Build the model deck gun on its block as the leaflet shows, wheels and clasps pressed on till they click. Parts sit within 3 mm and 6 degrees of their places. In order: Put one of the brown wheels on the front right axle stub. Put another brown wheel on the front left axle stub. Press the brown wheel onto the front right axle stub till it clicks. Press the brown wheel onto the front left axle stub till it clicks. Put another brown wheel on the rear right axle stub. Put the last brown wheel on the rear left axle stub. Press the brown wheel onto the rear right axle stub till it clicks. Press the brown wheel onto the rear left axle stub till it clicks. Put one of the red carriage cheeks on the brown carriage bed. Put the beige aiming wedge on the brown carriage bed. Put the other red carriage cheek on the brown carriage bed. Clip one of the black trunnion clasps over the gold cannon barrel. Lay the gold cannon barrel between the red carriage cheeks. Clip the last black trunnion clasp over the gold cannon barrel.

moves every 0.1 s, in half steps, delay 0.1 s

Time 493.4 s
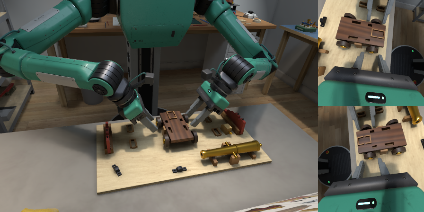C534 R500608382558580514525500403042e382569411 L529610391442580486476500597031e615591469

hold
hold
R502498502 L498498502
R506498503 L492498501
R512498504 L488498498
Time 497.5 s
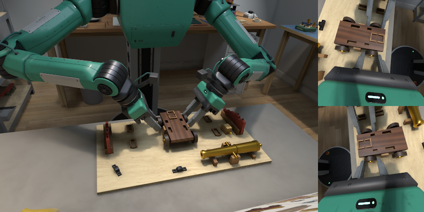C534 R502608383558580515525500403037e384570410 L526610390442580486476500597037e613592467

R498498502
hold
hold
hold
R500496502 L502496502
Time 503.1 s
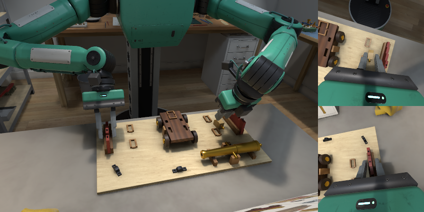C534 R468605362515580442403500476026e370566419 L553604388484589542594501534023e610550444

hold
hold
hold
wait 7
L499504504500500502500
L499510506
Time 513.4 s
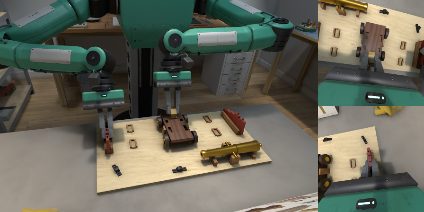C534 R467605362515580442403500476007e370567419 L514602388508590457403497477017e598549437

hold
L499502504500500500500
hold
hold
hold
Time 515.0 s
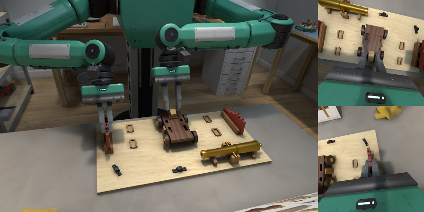C534 R468598362515580442403500476007e371564417 L514595389510589456403500476027e598544436

R535442507500500498500 L546448503494500499500
R555452511500500498500e545494460 L564460502494500499500
R571466515500500498500 L581474502494500499500
R582480517501500496500 L590486504492500499500
R590492520501500496500 L595494503492500497500
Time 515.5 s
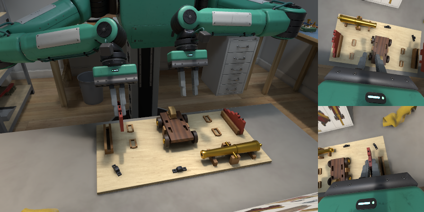C534 R482585364517580443403503476007e385564407 L531585389511587451403499476027e614539446

R592498520501500496500 L595498503492500497500
R590502518 L595500503492500499500e571496566
R582510517501500496500 L590506504494500499500
R570520517 L581516502492500497500
R550526514 L564530502492500497500
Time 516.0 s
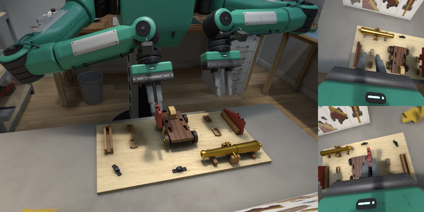C534 R505587369519580444403506476007e407570399 L556586390513583445403499477027e632540463

R533528509500500498500 L548540501494500499500
R517522505 L532540503496500499500
R506512501 L518530501
R500504502 L508518501498500498500
hold
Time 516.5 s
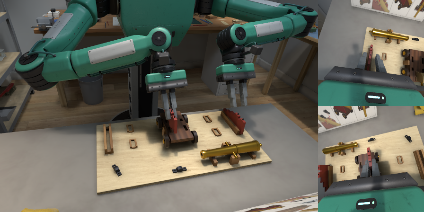C534 R512593370520580444403507476007e411573399 L566595390513580442403499477027e637545470

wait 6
R498498502
hold
R498498500
hold
hold
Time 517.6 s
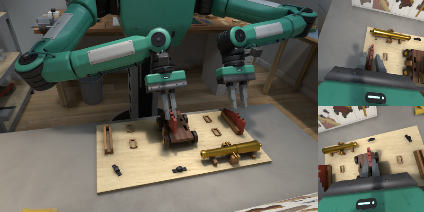C534 R512593370520580444403507476007e411573399 L566596390514580442403500477027e637545470

hold
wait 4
R499502504 L498506498500500502500
R499506504 L499514496
R499510504 L499526494
R498510502 L499536494
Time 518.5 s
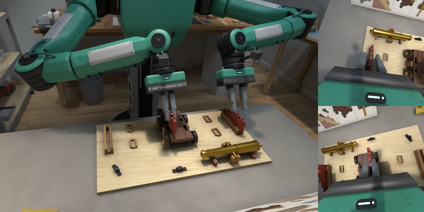C534 R512594370520580444403507476007e411574399 L566599389513580442403499477027e637547470

R498506502 L499536496e495512495
R498502502 L498532500
R496502501 L500520500
R494502501 L500512502500500500473
R496502501502500502500
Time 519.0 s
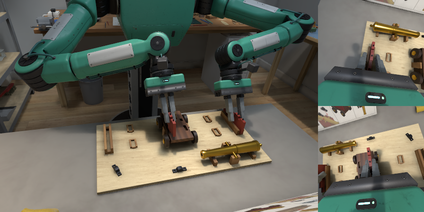C534 R511596370520580444403507476007e410574400 L566607388513580442403499477019e636550470

R498502502499500504500
R500504502499500508500
R502506502498500510500
R502506502499500508500
R502504502
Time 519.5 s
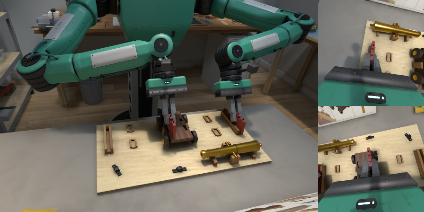C534 R512597370515581443403501476007e413574399 L566607388513580442403499477008e636550470

hold
hold
hold
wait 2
R500500502500500500511
hold
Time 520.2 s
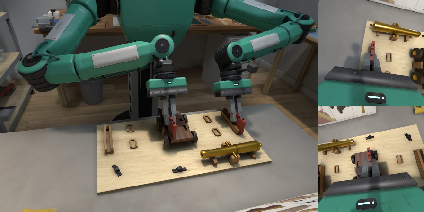C534 R512598370515581443403501476018e413574399 L566607388513580442403499477007e636550470

hold
hold
R500494502
R500488502
R500478502 L500496502
R497468504 L500490502
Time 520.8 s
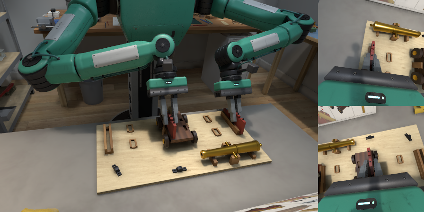C534 R512596370515581443403501476018e413573398 L566607388513580442403499477007e636550470

R498462502500496500500e499478492 L500480502
R501460496500490500500e495474491 L498470500
R502468488500484500500 L496458499
R501480478498478500500 L490446498500500502500
R504490472498470498500 L480442497
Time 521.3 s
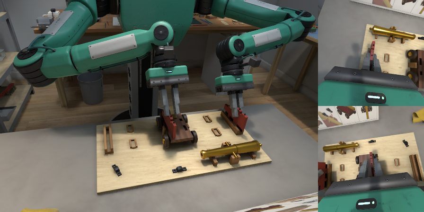C534 R512588369520581444406501467018e411568397 L566599388513580442403499477007e636546469

R505498468498466498500 L467442493500500502500
R505500466498464498507 L448452486500500502500e468480457
R503502466500462498500 L432466479500500502500e456486445
R505502466500462498500 L421480478499500504500e447492439
R505502466498462498500 L413490476497500504500e441498438
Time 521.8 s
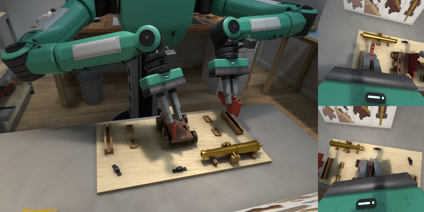C534 R514588359538580454422501438018e403565399 L553588384511581442403497477007e627542457

R505500468498462498500 L409496476497500504500
R503500468498464498500 L410502478
R505500468498464498500 L420510480499500504500
R505500468498462498500 L434520482
R505500470498462498500 L451526488497500504500
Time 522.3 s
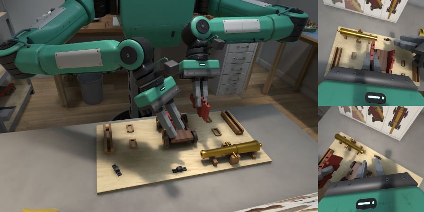C534 R515588350553579469449502414025e400564399 L529589376509581441403493476007e609544442

R504502472498464500500 L468528495
R506506477498464500500 L484522498
R505512481498462498500 L494512501
R502520486498462498500 L500504502
R503528494498464500500
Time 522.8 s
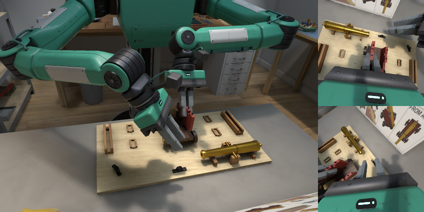C534 R516591342562577489482501402025e405565398 L523595375508580441403492476007e605548440

R502532498498464500500
R502534502500462498500
R500534502500464500500
R500530502498470500500
R500522502498478500500
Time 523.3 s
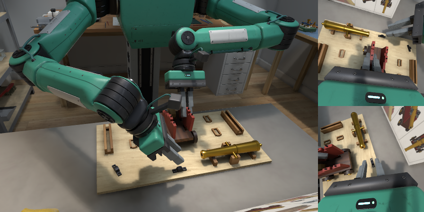C534 R517600341563577511516500401025e412569397 L523595375508580441403492477007e605548440

R500514502498484500500
R500506502500490500500
hold
hold
hold
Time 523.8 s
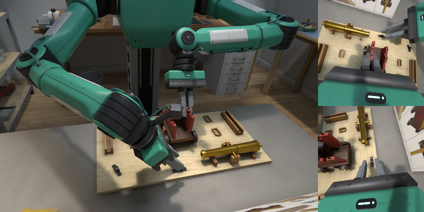C534 R516603341562577517527500404025e415569396 L523595375508580441403492477007e605548440

hold
hold
hold
hold
R502498502
R504498503
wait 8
R506502503 L500502502
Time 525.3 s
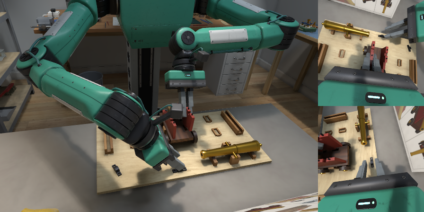C534 R517603341562577517527500404025e415569396 L523595375508580441403492477007e605548440

R512508504 L500506502
R513516506 L502510502
R511520506 L502510502
R508516503 L502506502
R504510503 L502504502
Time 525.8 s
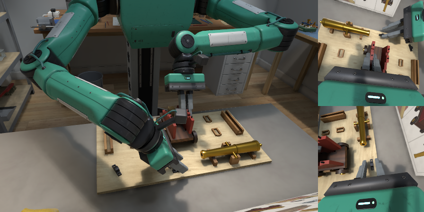C534 R520607342562577517527500404025e417571397 L523597375508580441403492476007e605550441

L504502503
R500500502500500500475 L504500503
L504502503500500498500
L502502502501500496500
L500506502503500492500e489492492
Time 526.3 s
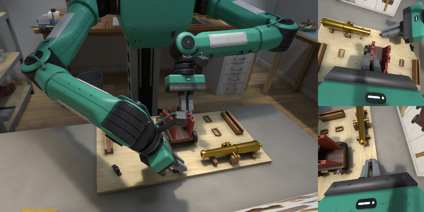C534 R520608342562577517527500404009e417572397 L524598375509580441403493476007e605550441

L496506501504500490500
L495504503501500492500
L497502504
hold
hold
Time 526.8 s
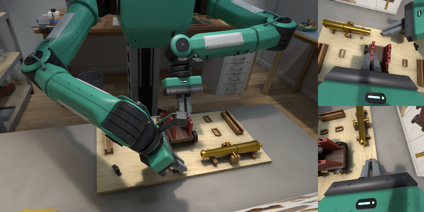C534 R520608342562577517527500404009e417572397 L523600375513580442403499476007e602548439

L500500502
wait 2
L499498504500500500511
hold
L500498502
hold
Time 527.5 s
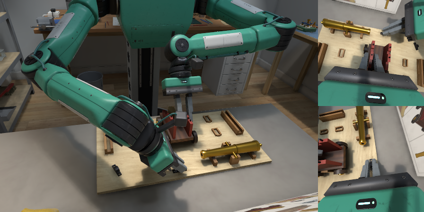C534 R519608342562577517527500404009e417572397 L523600375513581442403499477018e602549439

hold
L502492502
L501484504
L501472504
L501464504
L504460503502504498500
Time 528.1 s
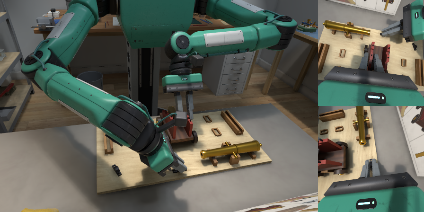C534 R520608342562577517527500404009e417572397 L523596375513581442403499477018e602546439

L508462499505510497500
L515472494507518497500
L520482491509524495500
L526490488511528494500
L528496486511530494523
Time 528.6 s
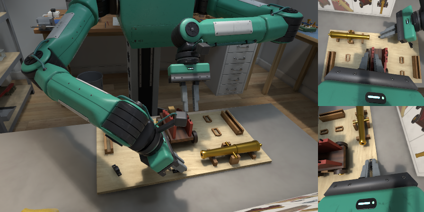C534 R520608342562577517527500404009e417572397 L526589373507584446400504492018e607541441

L530500487513532492500
L530500488513532492500
L530498487511532492500
Re506500499 L528500486511532492500e513488508
Re506500499 L530500487513532494500e509488507
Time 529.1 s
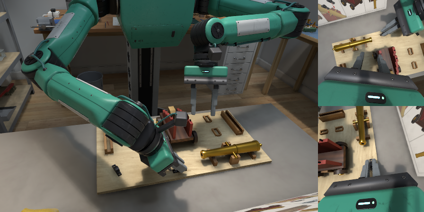C534 R520608342562577517527500404009e417572397 L534589369498589455403510524041e613537445

L530500487513532494500
L530500487513532492500
L530500487513532492500
L530498487511532492500
L530500488511532492500
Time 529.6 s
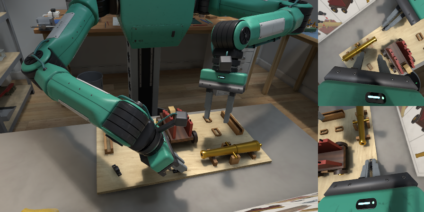C534 R520608342562577517527500404009e417572397 L543589364493595468416511553041e614536446

L530500488513532492500
L532500489513532492500
L532500489513534492500
L532500489513534492500
L528504488511532492500
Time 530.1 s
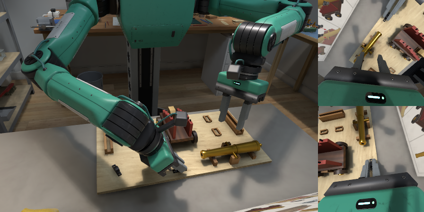C534 R520608342562577517527500404009e417572397 L551590361492598483438508578041e611535444

L524512492511532492500
L521520495513532492500
L519524497511530492500
L512524498509528491500
L510522500509524493500
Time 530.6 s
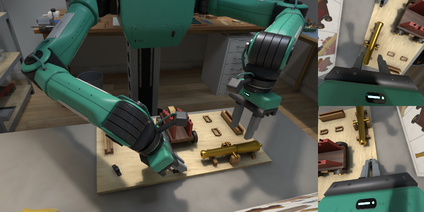C534 R520608342562577517527500404009e417572397 L557595358496600496465502594041e606537440

L508516501507518495500
L506508501505510497500
L502502502
L500500502500502500500
hold
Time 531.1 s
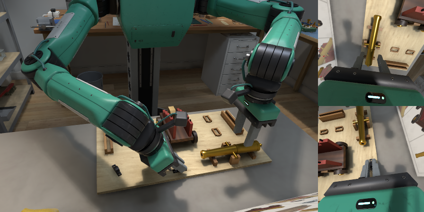C534 R520608342562577517527500404009e417572397 L559599358499600501476498597041e604538439

hold
hold
L502506502
L504516503
L504528503
L504534503
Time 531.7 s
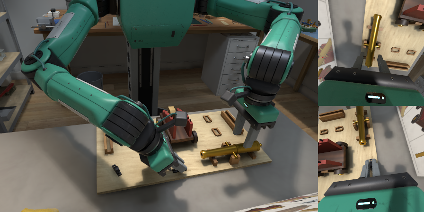C534 R520608342562577517527500404009e417572397 L559601358499600501477498597041e604540439

L502530502
L500522502
L498516502
L498510502
L498502502
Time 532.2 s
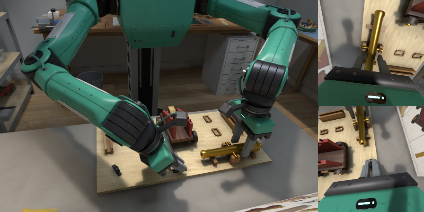C534 R520608342562577517527500404009e417572397 L559609358499600501477498597041e603543439

L498498502
L498498502
L500498502498500500460
hold
hold
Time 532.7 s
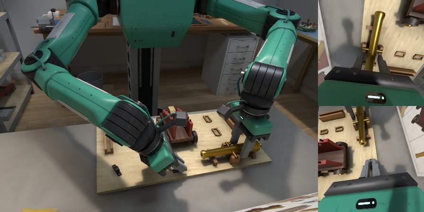C534 R520608342562577517527500404009e417572397 L559609357499600501477499597031e603543439

hold
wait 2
L500492502
L500486502
L500474502
L499466504500500500500
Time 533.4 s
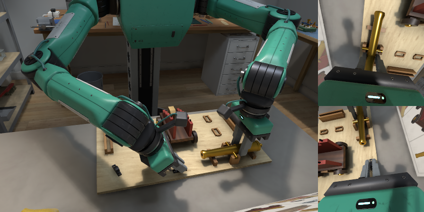C534 R520608342562577517527500404009e417571397 L559607357499600501477499597028e603542439

L499470504
L500472502
hold
hold
hold
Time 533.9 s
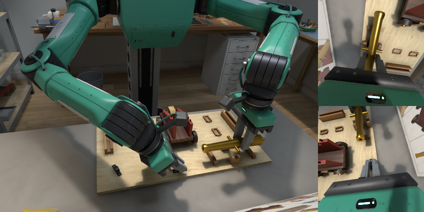C534 R520608342562577517527500404009e417571397 L559603357499600501477499597028e603540439

hold
L497488504500496500500
L493482505498490502500
L489474508498484502500
L486468510498476502500
L480462511498470502500
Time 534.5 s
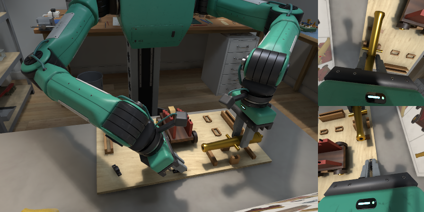C534 R520608342562577517527500404009e417571397 L557600358499600500468499595028e604538439

L478458513500466500500
L475454514500466500500
L476456512498466502500
L475460514498464502500
L473462516498464502500
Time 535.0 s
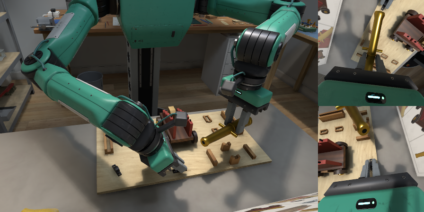C534 R520608342562577517527500404009e417571397 L551590361499600499439500579028e603533439

L469470515498464502500
L467478517498464502500
L462486520498464502500
L460490522498466502500
L460494522498466500500
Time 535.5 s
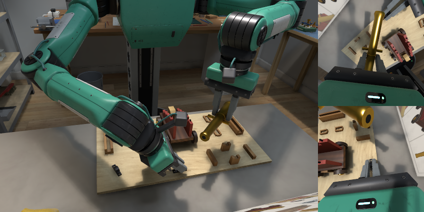C534 R520608342562577517527500404009e417571397 L541585365499600497415500553028e602531438

L460494520498464500500
L458492522498464502500
L458492522496466501500
L460494522496466501500e479494489
L460498522498464502500e481496491
